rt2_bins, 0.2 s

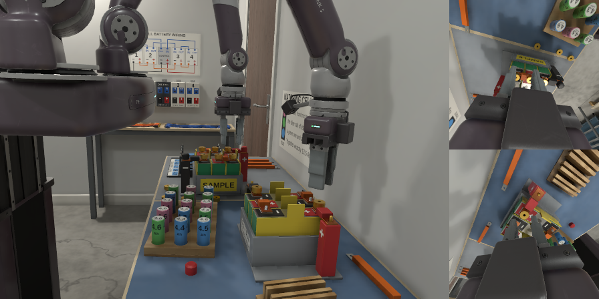R 485 -63 167, 0 0 -100, -67 -74 0, 30. L 338 269 178, 0 0 -100, -99 -12 0, 34. Base. Camera 264 -640 349, 6 98 -21, 100 -5 3

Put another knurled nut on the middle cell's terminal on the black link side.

0 129 126 127 129 128 128 173 129 126 128 129 128 128 163 119 139 129
